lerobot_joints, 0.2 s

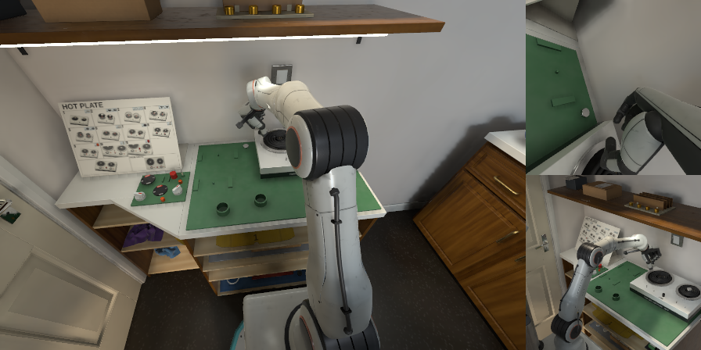R joints -7 27 81 -14 33 -35, 811 75 105, 20 -34 -92, 86 51 0, 19, tips 24 38 155, 24 96 157, 8 61 105, -14 57 94, -30 56 84. Torso joints 443. Base. Head -7 46. Camera 22 147 631, 69 -8 -72, -12 -99 0
{"j1.pos": -7.3, "j2.pos": 27.4, "j3.pos": 81.5, "j4.pos": -14.3, "j5.pos": 33.2, "j6.pos": -35.4, "grip.pos": 14, "thumb_x.pos": 24.0, "thumb_y.pos": 37.7, "thumb_z.pos": 154.6, "index_x.pos": 23.9, "index_y.pos": 95.6, "index_z.pos": 156.6, "middle_x.pos": 8.4, "middle_y.pos": 61.5, "middle_z.pos": 104.8, "ring_x.pos": -13.9, "ring_y.pos": 57.1, "ring_z.pos": 93.8, "little_x.pos": -30.0, "little_y.pos": 55.9, "little_z.pos": 84.3, "t1.pos": 443.4, "forward.pos": 0.0, "left.pos": 0.0, "turn_left.pos": 0.0, "pan.pos": -6.9, "tilt.pos": 45.8}

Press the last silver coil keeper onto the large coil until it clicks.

{"j1.pos": -12.2, "j2.pos": 30.5, "j3.pos": 79.7, "j4.pos": -27.7, "j5.pos": 33.4, "j6.pos": -17.7, "grip.pos": 14, "thumb_x.pos": 24.0, "thumb_y.pos": 37.6, "thumb_z.pos": 154.6, "index_x.pos": 23.8, "index_y.pos": 95.6, "index_z.pos": 156.6, "middle_x.pos": 8.3, "middle_y.pos": 61.6, "middle_z.pos": 105.0, "ring_x.pos": -14.0, "ring_y.pos": 56.5, "ring_z.pos": 93.8, "little_x.pos": -29.7, "little_y.pos": 55.9, "little_z.pos": 84.4, "t1.pos": 443.4, "forward.pos": 0.0, "left.pos": 0.0, "turn_left.pos": 0.0, "pan.pos": -6.9, "tilt.pos": 45.8}
